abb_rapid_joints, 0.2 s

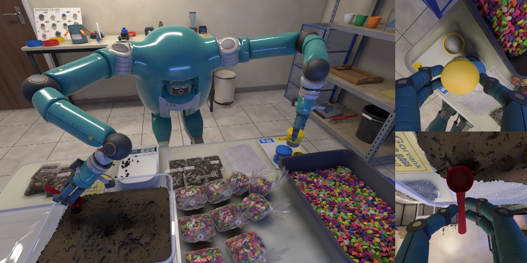R joints 107 69 -85 96 59 -114 55, 543 -418 92, -5 -78 -62, 100 -7 1, 8, tips 0 -13 144, 12 13 146, -12 13 146. L joints 95 99 -60 110 -82 84 -10, 487 377 135, 1 -1 -100, 69 -73 1, 53, tips 0 35 145, 12 -35 146, -12 -36 147. Torso joints 269. Base. Camera 1019 -131 576, -80 19 -56, 24 97 -1
T_ROB_R: MoveAbsJ [106.7,68.9,-85.2,96.0,58.8,-114.3,54.7], vmax, fine, tool0;
T_ROB_R: g_MoveTo 8.3;
T_ROB_R: Set_thumb [0.0,-12.7,144.2];
T_ROB_R: Set_index [11.5,12.8,146.5];
T_ROB_R: Set_middle [-11.5,12.7,145.9];
T_ROB_L: MoveAbsJ [94.9,98.8,-60.4,109.7,-81.6,83.5,-10.3], vmax, fine, tool0;
T_ROB_L: g_MoveTo 53.3;
T_ROB_L: Set_thumb [0.0,35.1,145.3];
T_ROB_L: Set_index [11.5,-35.2,146.5];
T_ROB_L: Set_middle [-11.5,-35.5,146.6];
Set_torso [268.5];
Set_base [0.0,0.0,0.0];

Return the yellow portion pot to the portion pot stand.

T_ROB_R: MoveAbsJ [108.3,68.4,-88.3,96.1,61.2,-111.0,57.1], vmax, fine, tool0;
T_ROB_R: g_MoveTo 0.0;
T_ROB_R: Set_thumb [0.0,9.6,132.9];
T_ROB_R: Set_index [11.5,-5.2,138.4];
T_ROB_R: Set_middle [-11.5,-6.4,136.8];
T_ROB_L: MoveAbsJ [92.8,99.5,-61.5,104.9,-82.3,81.0,-17.8], vmax, fine, tool0;
T_ROB_L: g_MoveTo 38.2;
T_ROB_L: Set_thumb [0.0,19.1,141.5];
T_ROB_L: Set_index [11.5,-23.2,144.5];
T_ROB_L: Set_middle [-11.5,-23.5,144.6];
Set_torso [266.8];
Set_base [-0.1,0.1,0.0];
